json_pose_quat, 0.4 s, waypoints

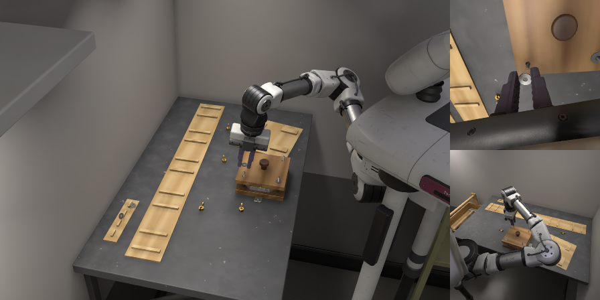R 570 173 109, 10 7 -99, -76 -64 -12, 17. Base. Camera -222 960 987, 60 -53 -60, -66 -75 1
{"arm": {"position": [0.570, 0.173, 0.109], "rotation": [0.053, -0.906, 0.419, -0.029], "gripper": 0.017}, "base": [0.000, 0.000, 0.000]}

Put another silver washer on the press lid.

{"arm": {"position": [0.571, 0.172, 0.090], "gripper": 0.013}}
